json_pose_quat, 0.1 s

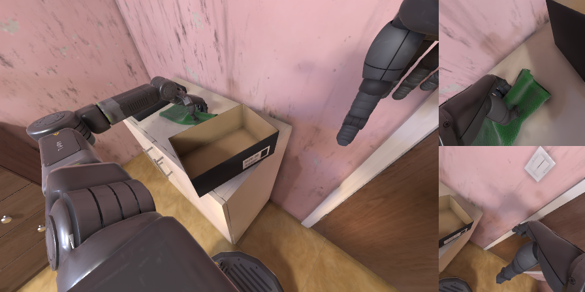R 365 52 343, 0 0 -100, 100 0 0, 96, tips 15 -12 123, 21 106 124, 4 106 125, -13 107 122, -28 104 102. L 455 562 19, 0 0 -100, -100 -1 0, 29, tips 16 -32 122, 20 -74 125, 4 -77 124, -13 -79 122, -27 -80 109. Camera 130 60 484, 42 50 -76, 68 -72 -11
{"right": {"position": [0.365, 0.052, 0.343], "rotation": [0.000, -0.707, -0.708, 0.001], "gripper": 0.096, "thumb": [0.015, -0.012, 0.123], "index": [0.021, 0.106, 0.124], "middle": [0.004, 0.106, 0.125], "ring": [-0.013, 0.107, 0.122], "little": [-0.028, 0.104, 0.102]}, "left": {"position": [0.455, 0.562, 0.019], "rotation": [0.002, -0.709, 0.705, 0.001], "gripper": 0.029, "thumb": [0.016, -0.032, 0.122], "index": [0.020, -0.074, 0.125], "middle": [0.004, -0.077, 0.124], "ring": [-0.013, -0.079, 0.122], "little": [-0.027, -0.080, 0.109]}}

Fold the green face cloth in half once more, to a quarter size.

{"right": {"position": [0.366, 0.052, 0.343], "rotation": [0.000, -0.707, -0.708, 0.000]}, "left": {"position": [0.434, 0.561, 0.018], "rotation": [-0.001, -0.641, 0.767, 0.000], "gripper": 0.030, "thumb": [0.015, -0.027, 0.123], "index": [0.021, -0.071, 0.124], "middle": [0.004, -0.073, 0.124], "ring": [-0.013, -0.069, 0.122], "little": [-0.027, -0.073, 0.110]}}
